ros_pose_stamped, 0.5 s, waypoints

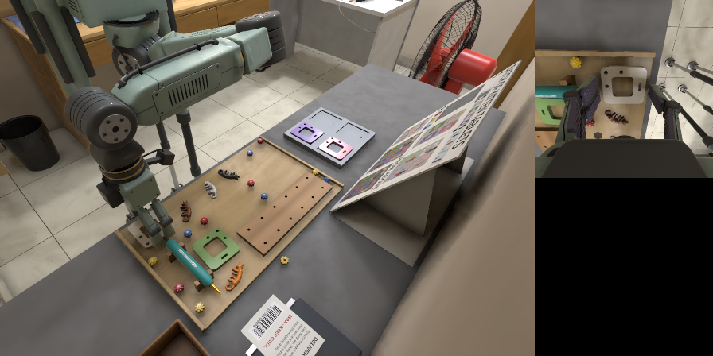R 604 -225 34, 0 0 -100, -100 -9 0, 79. Base. Camera 996 -302 520, -48 50 -72, 70 72 3
pose: {position: {x: 0.6041, y: -0.2254, z: 0.0342}, orientation: {x: -0.737, y: 0.676, z: 0.002, w: 0.000}}
gripper: {position: 0.0794}
base: {forward: 0.0000, left: 0.0000, turn_left: 0.000}

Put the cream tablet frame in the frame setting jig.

pose: {position: {x: 0.6038, y: -0.2262, z: 0.0274}, orientation: {x: -0.737, y: 0.676, z: 0.001, w: 0.000}}
base: {forward: -0.0006, left: 0.0004, turn_left: 0.000}
